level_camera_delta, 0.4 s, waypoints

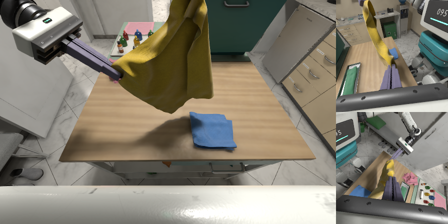R 57 48 307, -64 77 2, -35 -32 88, 2. L -136 212 272, 77 62 -13, -16 -1 -99, 2. Base. Head 0 55. Camera 1310, 0 82 57, 100 0 0

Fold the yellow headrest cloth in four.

R496522504494514502501 L465468517509493517498
